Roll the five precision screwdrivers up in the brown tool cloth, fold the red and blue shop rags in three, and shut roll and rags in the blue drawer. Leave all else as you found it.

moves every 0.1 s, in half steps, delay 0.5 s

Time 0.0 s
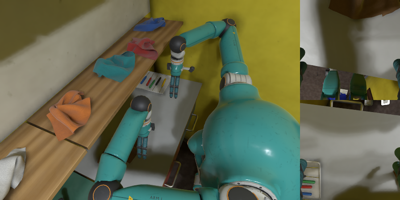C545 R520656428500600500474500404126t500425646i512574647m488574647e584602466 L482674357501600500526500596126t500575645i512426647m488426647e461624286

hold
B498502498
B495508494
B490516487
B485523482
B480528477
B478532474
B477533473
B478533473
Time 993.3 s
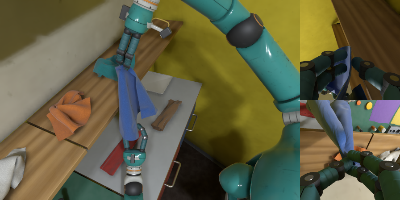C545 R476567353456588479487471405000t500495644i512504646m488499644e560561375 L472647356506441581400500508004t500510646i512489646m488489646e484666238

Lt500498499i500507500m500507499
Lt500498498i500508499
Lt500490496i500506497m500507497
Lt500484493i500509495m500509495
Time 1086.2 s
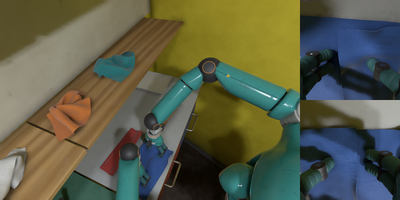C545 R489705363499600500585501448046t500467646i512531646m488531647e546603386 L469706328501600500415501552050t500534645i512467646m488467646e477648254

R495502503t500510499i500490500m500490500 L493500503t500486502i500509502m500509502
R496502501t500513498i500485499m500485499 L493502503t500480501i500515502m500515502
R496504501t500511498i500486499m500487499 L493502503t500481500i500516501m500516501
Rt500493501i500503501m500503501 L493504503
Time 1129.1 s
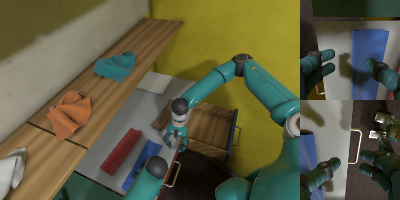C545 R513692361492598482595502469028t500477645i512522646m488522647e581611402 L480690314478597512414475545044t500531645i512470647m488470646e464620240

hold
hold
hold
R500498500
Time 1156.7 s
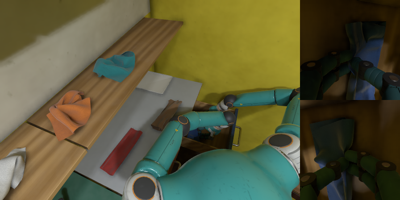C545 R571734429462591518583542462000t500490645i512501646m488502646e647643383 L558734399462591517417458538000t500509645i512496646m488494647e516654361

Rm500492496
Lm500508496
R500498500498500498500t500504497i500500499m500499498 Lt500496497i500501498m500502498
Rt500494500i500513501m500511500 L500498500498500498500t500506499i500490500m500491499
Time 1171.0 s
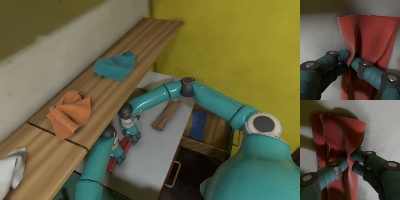C545 R458705379496600502587504451002t500490646i512509647m488509648e531636401 L442705351496600502413496549000t500509646i512493648m488491648e446639276

Rt500508497i500495497m500493497 Lm500508497
Rt500510496i500493497m500492497
Ri500493497
hold
Rt500510496i500492497m500492497 Lt500489495i500509496m500509496
R500500502502500502500t500512495i500490496m500490496 L500500500502500502500t500487494i500511495m500511495
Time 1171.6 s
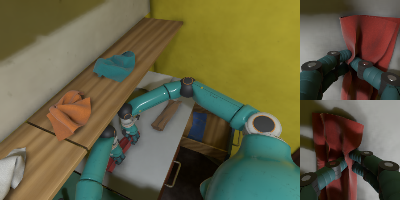C545 R458705379496600502587504451002t500489646i512507647m488509647e530636401 L442705351496600502413496549000t500509646i512494648m488493647e446639276

R500496502503500505500 L500494500503500505500t500486494i500512495
R502490500505498509500t500512494i500489495 L500486500505500509500
R500484500506498511500 L500480500506498511500t500487494
R500482500508500511500 L500480500508498511500
R500484500508500511500 L500484500506500511500
R500484502506500513500 L498486500506500513500
R500484502506500513500 L500484502506500513500
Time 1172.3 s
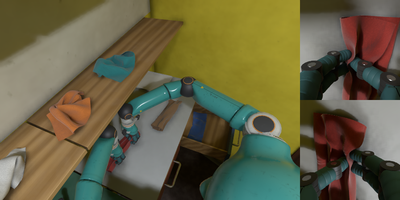C545 R458705380495600503587506451000t500490646i512507647m488508647e531636402 L442705351495600503413494549000t500508646i512495648m488493647e446639275

R500484502506500511500 L500484502508500511500
R498486500506500511500 L498486500506500511500
R498490498505500509500 L498490500505500509500
R500492500503500507500 L500492500503500507500
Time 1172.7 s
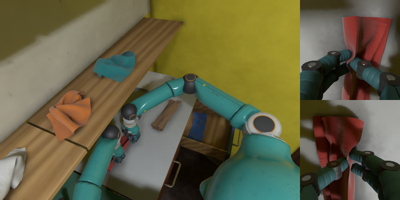C545 R457701380486599508586516452000t500490646i512507647m488508647e534633404 L442701351486599508414484548000t500508646i512495648m488494647e445636272

hold
hold
hold
hold
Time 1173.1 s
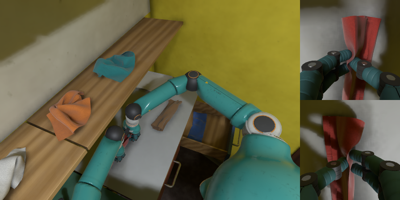C545 R457698380477597513584526453000t500490646i512507647m488508647e537631406 L441698352477596513416474547000t500507646i512495648m488494647e444634270

hold
R502498500502500502500 L502498500502500502500
R502494500503500505500 L504494501503500505500
R504490499505500507500 L504490499505500507500
R506490499505500509500 L506488499505500509500
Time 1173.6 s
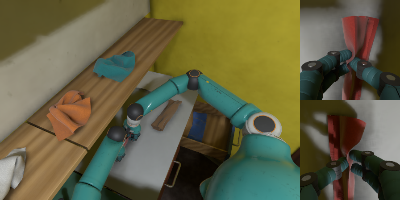C545 R457697380474596514584529454000t500490646i512507647m488508647e538631407 L441696352474596514416471546000t500507646i512495648m488494647e444633270

R508490499505500509500 L506488499505498509500
R506490501505500509500e515486508 L506488499505498509500
R504490501505498507500 L506492499505500507500
R504494501503500505500 L504494499503500507500
R502496498i500490496
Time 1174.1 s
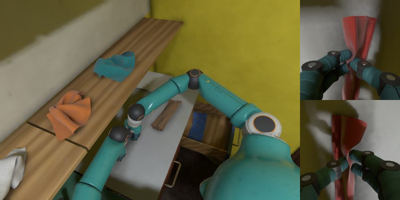C545 R457695380471594516583533454000t500490646i512507647m488508647e538630407 L442695352471594516417467546000t500507646i512495648m488494647e444633269

R500498500500500502500
hold
hold
hold
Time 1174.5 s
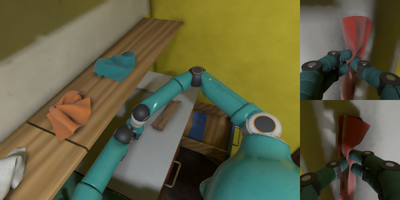C545 R458693380465592519581539456000t500490646i512507647m488507647e541628409 L443693351465592519419460544000t500507646i512495648m488494647e443631269

hold
Le498516498
Le497540495
R500502500 Le498554498
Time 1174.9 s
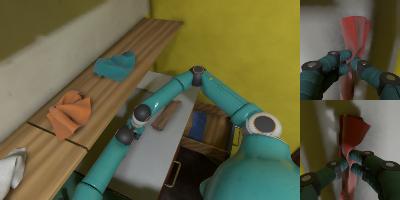C545 R458692380464591519580541456000t500490646i512507647m488507647e542627409 L443693351464591519420459544000t500507646i512495648m488494647e443631269

Le500558500
Le504556501
Le506554503
hold
hold
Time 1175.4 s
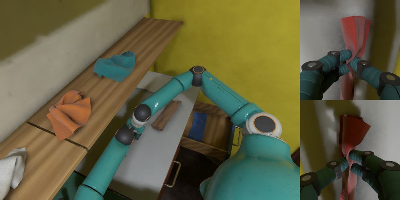C545 R459693380464591519580541456000t500490646i512507647m488507647e542627409 L443693351464591520420459544000t500507646i512495648m488494647e443635268

hold
hold
hold
hold
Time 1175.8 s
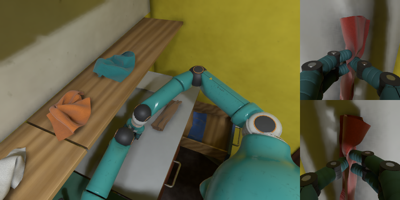C545 R458693380464591519580541456000t500490646i512507647m488507647e542627409 L443693351464591520420459544000t500507646i512495648m488494647e444646269

hold
hold
R507492497 L505492497
R513482496502500502500 L511484494502500502500
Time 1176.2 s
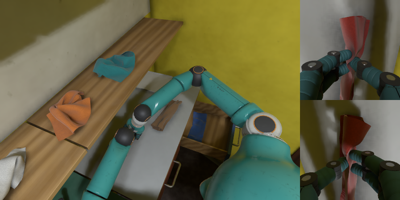C545 R459693380464591519580541456000t500490646i512507647m488507647e542628409 L443693351464591520420459544000t500507646i512495648m488494647e444648269

R519474493503500505500 L522474491
R526472492 L528472490502500502500
R534478489 L534476489
R538484488498500498500 L538484488
R540488488 L540488488498498498500
R540488490498498498500 L540488488e502488511
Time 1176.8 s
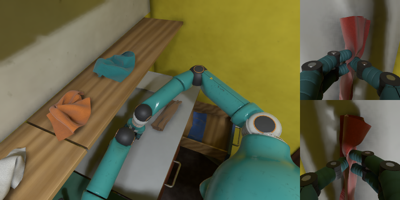C545 R460691379463591520580542456000t500490646i512507647m488507647e543627409 L444691351463591520420458544000t500507646i512495648m488494647e444647268

R542490490499498496500 L542490488498500498500e501474508
R542490490 L542492490498500498500e501466508
R542494492 L542494492498498498500e504466513
R543498495 L543498495498498498500e506476515
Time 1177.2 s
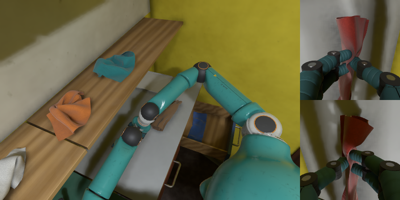C545 R466686377463591520579543457000t500490646i512507647m488507647e547624411 L451686349462590521421457543000t500507646i512495648m488494647e444645269

R543500497498498498500 L545498495498500498500e507478517
R543500497 L543500495498500498500e507474517
R543498497 L543500495e509478520
R545498497500500498500 L543498497e511476522
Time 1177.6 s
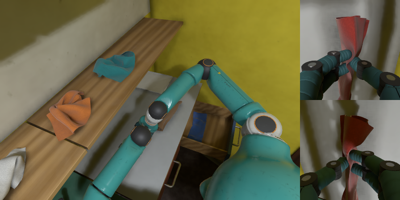C545 R475684375464591519581541457000t500490646i512507647m488507647e552622413 L460684346464591520420459543000t500507646i512495648m488494647e444640271

R542500505 L542498505498500498500e514472527
R536500514 L538500514e517480531
R533500523 L535500524e519492535
R532500529 L532500529e520500538
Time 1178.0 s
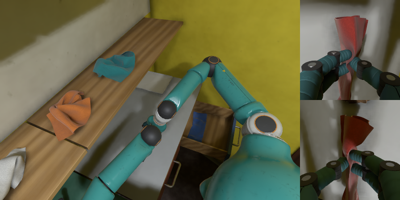C545 R484683374464592518581540457000t500490646i512507647m488507647e558620416 L469683345465592519419460543000t500507646i512495648m488494647e446635275

R531500531498500498500 L531500531e522500538
R529498531 L530498529
R525502524 L525500524
R518502517 L518500517
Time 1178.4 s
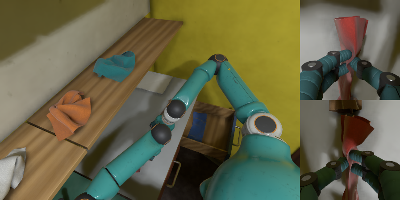C545 R493683375465592518581539457000t500490646i512507647m488507647e565619418 L478683346465592518419461543000t500507646i512495648m488494647e448630280

L509500507
R502500502 L502500502
R500500500
hold
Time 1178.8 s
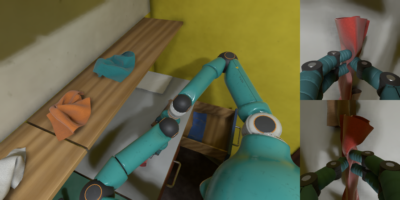C545 R500683381466592518582539457000t500490646i512507647m488507647e576619420 L485683352465592518418461543000t500507646i512495648m488494647e453630288

hold
hold
hold
Le498522500
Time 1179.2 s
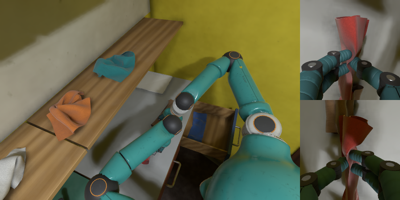C545 R502683383466592518582538457000t500490646i512507647m488507647e580619420 L487683355465592518419461543000t500507646i512495648m488494647e455630291

Le499550504
Le503566507
Le507570507
Le511564506
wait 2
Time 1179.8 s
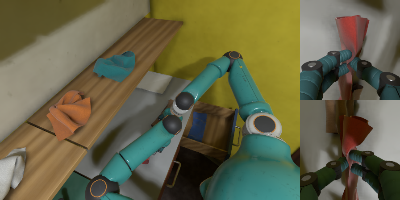C545 R502683383466592518582539457000t500490646i512507647m488507647e580619420 L487683355465592518419461543000t500507646i512495648m488494647e455631291

hold
hold
hold
hold
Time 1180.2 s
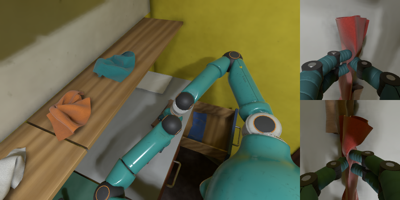C545 R502683383466592518582539457000t500490646i512507647m488507647e580619420 L487683355466592518418461543000t500507646i512495648m488494647e456645293

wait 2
B501501493
B504503482
B506506469
B508508457
B511510447
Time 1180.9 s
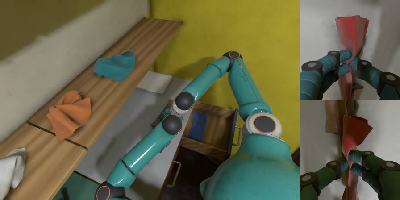C545 R502683383466592518582538457000t500490646i512507647m488507647e580619420 L487683355465592518419461543000t500507646i512495648m488494647e457647293

B513511438
B514512431
B515513425
B516514422
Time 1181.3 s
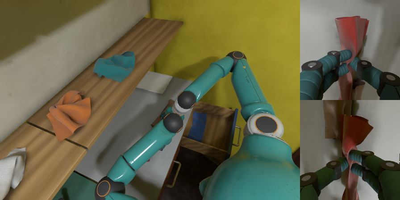C545 R506683386467592519580538453000t500490646i512507647m488507647e585619419 L489683358466592520421461547000t500507646i512495648m488494647e456646298

B516513422
B515513423
B515513426
L500500500 B514512432
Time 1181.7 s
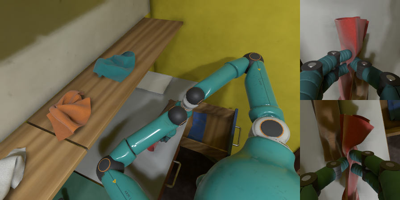C545 R518683395471592525570538440000t500490646i512507647m488507647e602619413 L497683371470592525430461560000t500507646i512495648m488494647e454646317

B512511438
B510509447
B508507457
B506505469
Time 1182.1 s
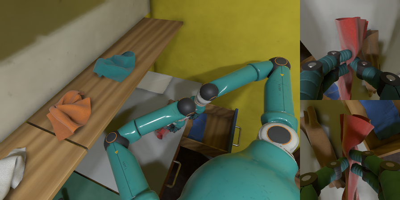C545 R537683403477592531554539425000t500490646i512507647m488507647e623619401 L511683384477592531446461575000t500507646i512495648m488494647e456646342

B504504480
hold
hold
hold
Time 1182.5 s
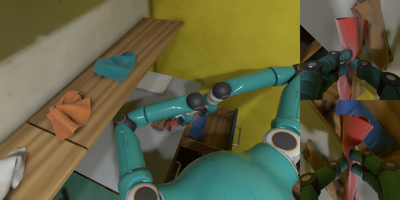C545 R553683406484592535539538417000t500490646i512507647m488507647e637619389 L524683393483592535461461584000t500507646i512495648m488494647e462646361

hold
hold
hold
hold
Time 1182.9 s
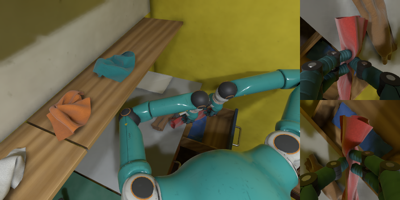C545 R559683407486592536534538414000t500490646i512507647m488507647e642619383 L529683395486592536467461586000t500507646i512495648m488494647e465646368

hold
hold
hold
R507502507500494500500 L512502502500494500500
R516506517500488500500 L524504504502488500500e527484506
